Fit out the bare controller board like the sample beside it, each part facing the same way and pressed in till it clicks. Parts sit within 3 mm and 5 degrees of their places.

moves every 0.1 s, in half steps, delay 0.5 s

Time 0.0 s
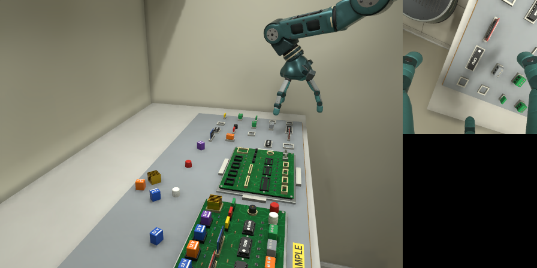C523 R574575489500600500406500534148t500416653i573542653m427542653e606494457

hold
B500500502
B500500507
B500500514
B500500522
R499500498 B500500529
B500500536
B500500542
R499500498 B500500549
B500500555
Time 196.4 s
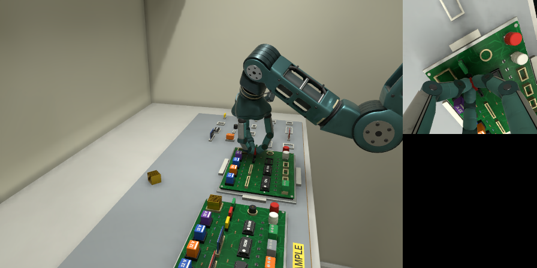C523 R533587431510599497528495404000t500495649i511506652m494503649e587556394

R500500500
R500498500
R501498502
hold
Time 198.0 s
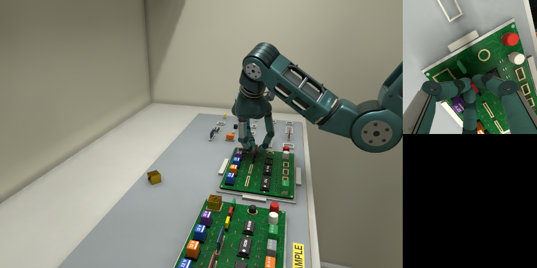C523 R534585431512599496528493404000t500494649i511506653m494503649e587556395

hold
R500488500
R498468501m510494493
R494456522
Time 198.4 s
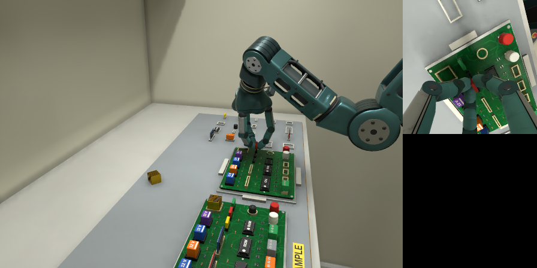C523 R534583431512599496528493404000t500494650i511506653m494503649e586556395

R488460558496500500500
R483474592493502500500t500507496
R480486607493502500500
R479498613494500501500
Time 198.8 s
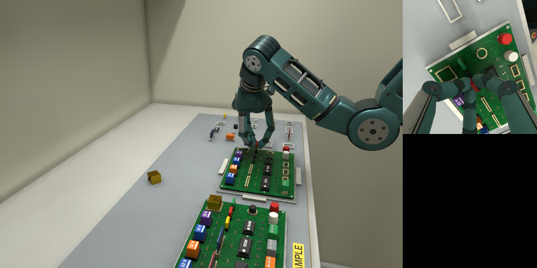C523 R534580431512599496528493404001t500494650i511506653m494503649e585555395

R479504610494500501500i482489488
R478510608495500503500
R477518607495500503500
R481534597495500503500
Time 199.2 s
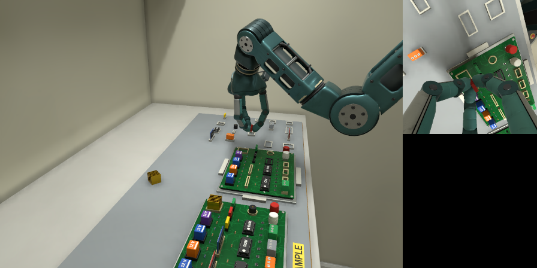C523 R531574447512599492527489404001t500494650i511506653m494504649e578548406

R486552578
R490558550
R493552520501500502500
R497536502
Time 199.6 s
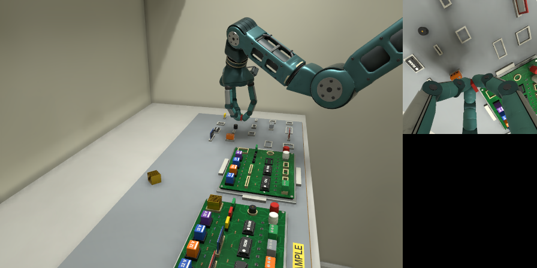C523 R526576469511599487527485405001t500494650i511506653m494504649e573538420

hold
hold
R500500500
hold
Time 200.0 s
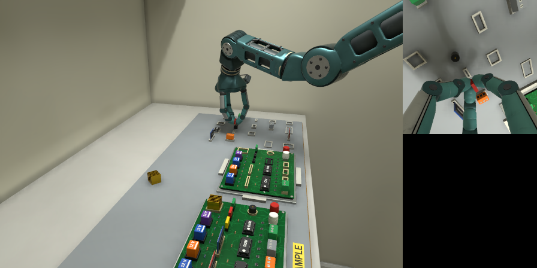C523 R524586481511598485527483405001t500494650i511506653m494504649e571530428

R500502500497498499500
R500506500495498499500
R500506500495498499500
R500506500
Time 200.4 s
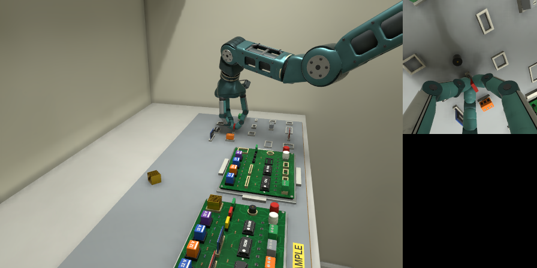C523 R524588481510598486527483405001t500494650i511506653m494504649e571531427

R500504500498498501500
R500506500
R500504500500500500500
R500504500m510494494
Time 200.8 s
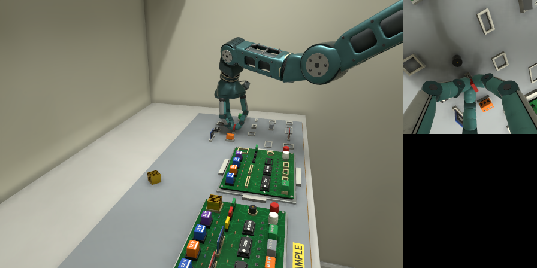C523 R524590480511598483528480406001t500494650i511506653m494504649e571529428

hold
R498504501
hold
R500504500
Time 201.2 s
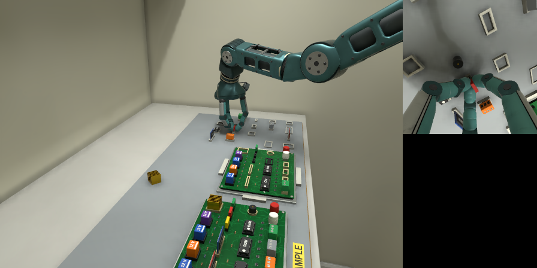C523 R524590481511598482529480406001t500494650i511506653m494503649e571529429

hold
hold
hold
Rt500504498i490494495m505497497
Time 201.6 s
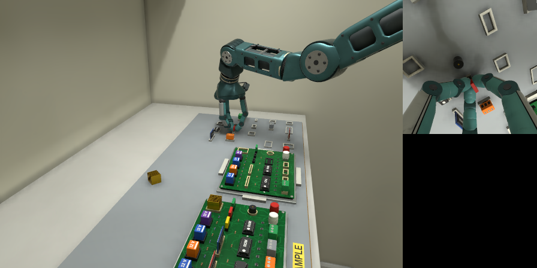C523 R524590481511598482529480406001t500494650i511506653m494504649e571528429

Rt500501500i499500500m501500500
Rt500499500i501500500m499500500
Rt500498500i501501499m499501500
Rt500497500i501501499m499501499
Rt500496500i501501499m498501499
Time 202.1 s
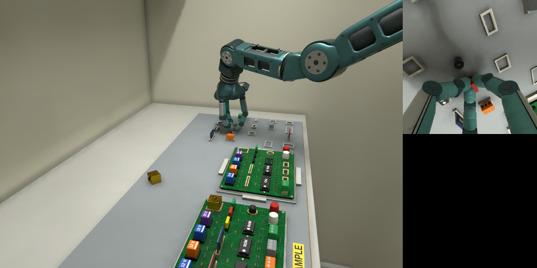C523 R524590481511598483529480406001t500494650i511506653m494504649e571529429

Rt500490502i504502499m495503501
Rt500487503i503502499m494503502
Rt500485505i502501500m494503503
Rt500493503
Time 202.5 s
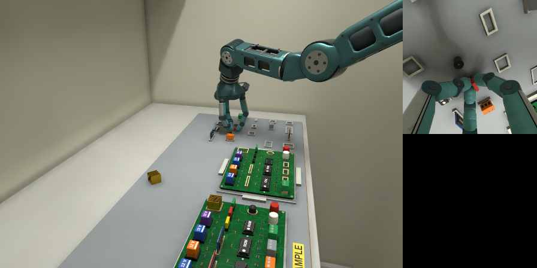C523 R524590481511598483529480406005t500493649i514508653m491505650e571529429

R500498500t500497502
R500494500
R500488500t500498501
R500480500
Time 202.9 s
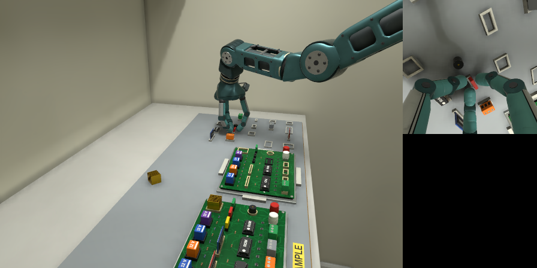C523 R524591481511598482529480406019t500483651i517510652m486508651e571529429

R500474500t500501500m499501500
R500468500
R498470501
hold
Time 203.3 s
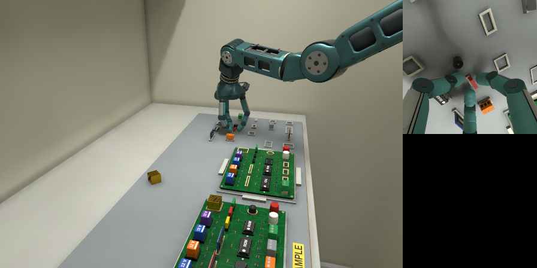C523 R524589481511598483529480406022t500480653i517510653m485509652e571529429

hold
hold
hold
R501480497503500501500
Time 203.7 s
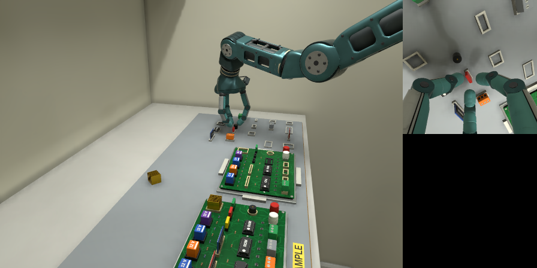C523 R524584481511598483529480406022t500481653i517510653m484509652e571529429

R501462497508502502500
R501464497516504504500
R501484497522506506500
R501504495519506505500
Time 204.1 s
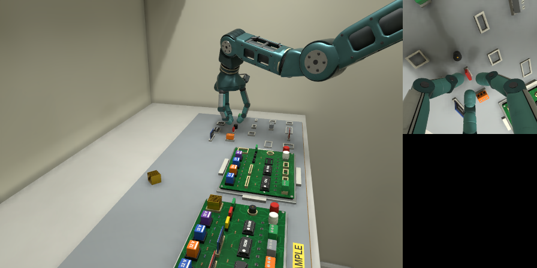C523 R524583481511598483529480406022t500481653i517510653m483510652e571528429

R500516496514504503500
R499514498
hold
R501502502500500500500
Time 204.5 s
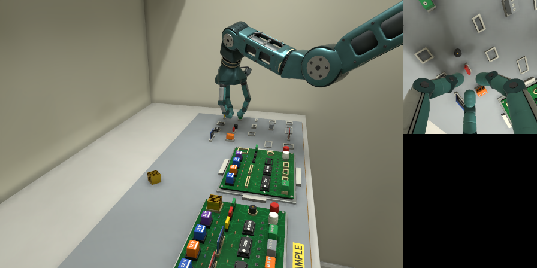C523 R524578481508599492527490404022t500481653i517510653m483510652e572533425

hold
R502504499
R500516500500502500500
R500532500
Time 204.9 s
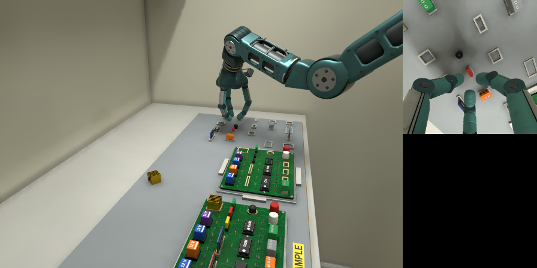C523 R524580480507600498525497403022t500481653i517510653m483510652e573537422

R500540500500502500500
R500538500
R500530500
R500520500
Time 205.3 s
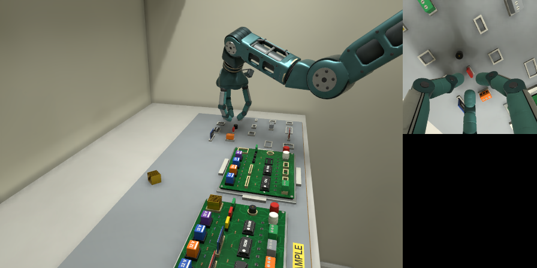C523 R524580480507600498525497403022t500481653i517510653m483510652e574537422

R500510500
hold
hold
R500498500
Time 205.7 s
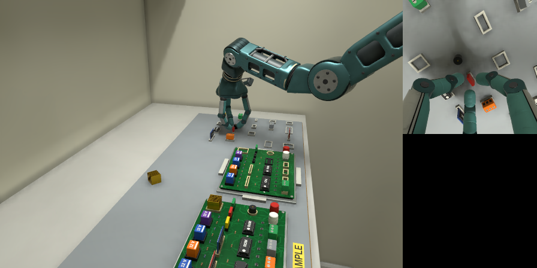C523 R524589481507600498524497403022t500481653i517510653m483510652e574538422

hold
R500498500
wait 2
Rt500506500i495497500m504498500
hold
Rt500506499i495497499m504498500
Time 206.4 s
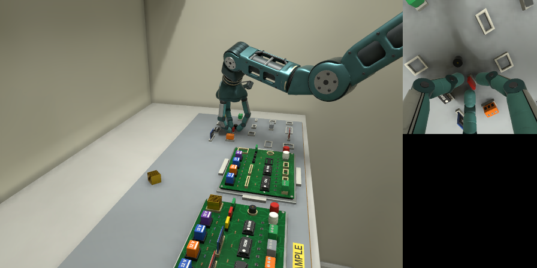C523 R524590481507600498524497403022t500481653i517510653m483510652e574538421

Rt500506499i494497499m504497500
Rt500506500i495497500m504497500
Rt500501500i499500500m505497500
Rt500501499i497498498m503498499
Rt500505497i491495495m506496496
Rt500509495i486492492m509495494
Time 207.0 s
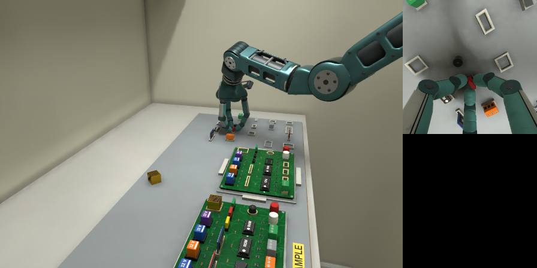C523 R524590481507600498524497403011t500487652i512507653m487507652e574538422

Rt500510495i486491491m509495494
Rt500508495i486491491
Ri487492492m508495495
Rt500506497
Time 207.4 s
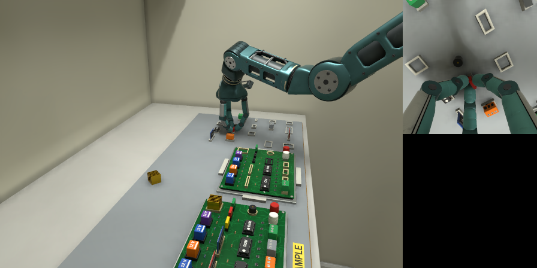C523 R524590481507600498524497403007t500489653i511507653m490506653e574538422

hold
hold
R500484500
R501466497
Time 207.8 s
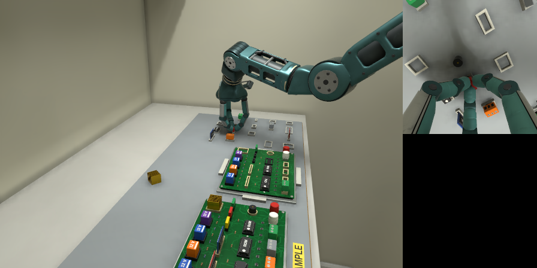C523 R524590481507600498524497403003t500492651i511506653m493504651e574538422

R502448487
R506442471
R512450442
R517468415
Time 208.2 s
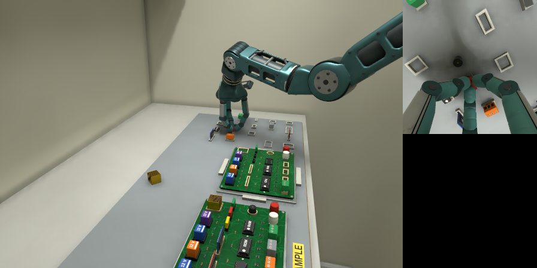C523 R524590481507600498524497403003t500492651i511506653m493504651e574538422

R520482400
R520490397499498498500
R520496397
R521502399
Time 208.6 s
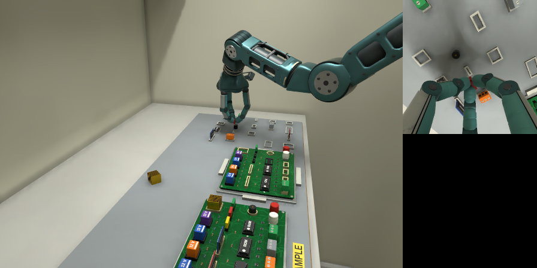C523 R525579477506600499524497403003t500492651i511506653m493504651e575540419

R521506399
R519514403497498499500
R515526419
R510536443
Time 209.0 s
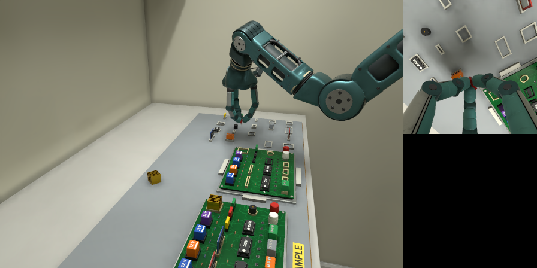C523 R529575457506600499525498403003t500492651i511506653m493504651e579549407

R506538471500500500500
R501532490
R502518499
R500506500
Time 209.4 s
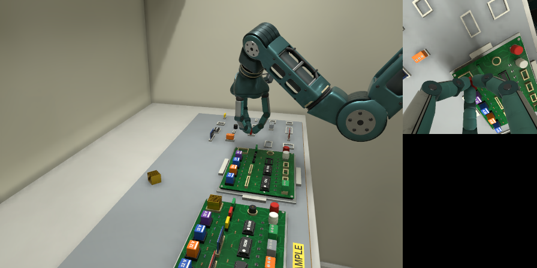C523 R533577437506600499526497403003t500492651i511506653m493504651e585555397

hold
hold
R500502500
R501504502
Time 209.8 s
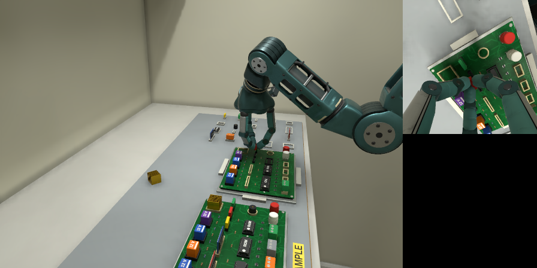C523 R534584431506600499526497403003t500492651i511506653m493504651e589557394

R501506502
hold
R500504500
hold
hold
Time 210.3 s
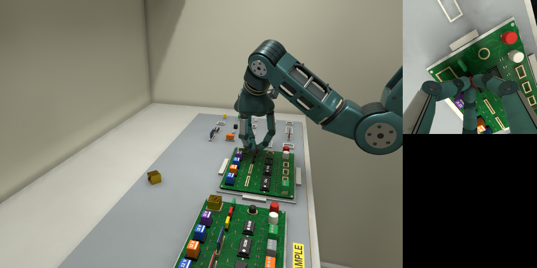C523 R534584431506600499526497403003t500492651i511506653m493504651e589557394

hold
Rt500513492i477487484m517490487
R500504500t500523483i466480470m528484474
Rt500527480i462478463m532482468
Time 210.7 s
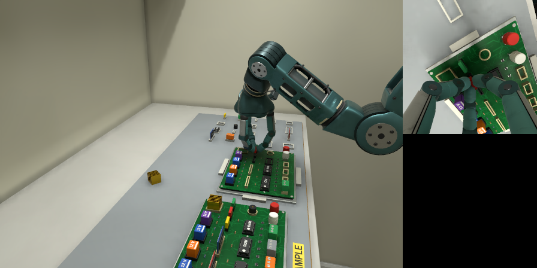C523 R534585432506600499526497403002t500493651i511506653m493504650e589557394

R502506499i462478464m532482469
R502514499t500525481
R503524498
R505528497
R504532495m531482470
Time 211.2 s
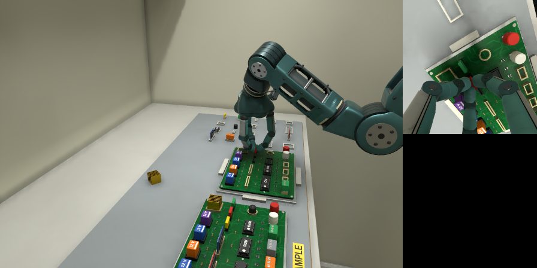C523 R534585432506600499526497403000t500494650i511506652m494504650e589557394

R504536495
R506538494498498497500
Ri463479466
hold
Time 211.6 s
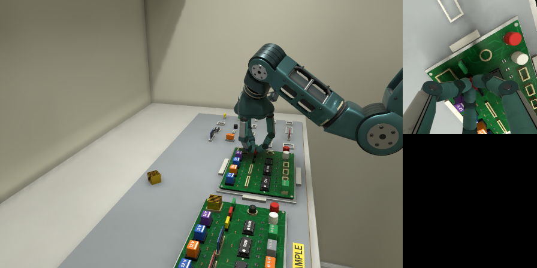C523 R534586432505600499526498403000t500495649i511506652m494503649e590558393

R502522496
R501512497
R501504497
R499498498
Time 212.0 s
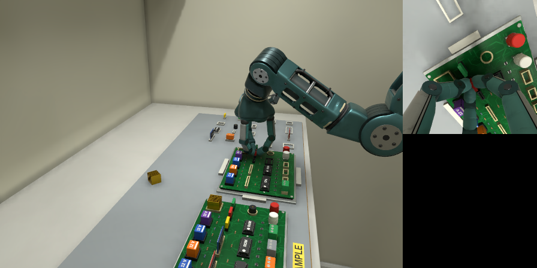C523 R534588432505600500526499404000t500495649i510506651m495503649e591558393

hold
hold
Rt500519487i470483476m525486478
Rt500507496i488493494m509495494
